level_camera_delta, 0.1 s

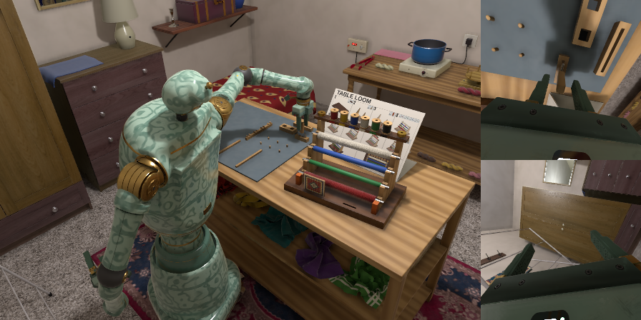R -659 1101 993, -52 -41 75, 10 85 53, 110. L 246 896 1596, 0 100 0, 71 0 71, 44. Base. Camera 1767, -4 56 83, 100 7 0

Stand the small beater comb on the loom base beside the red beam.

R500500500 L499510501500500500500 B500500500
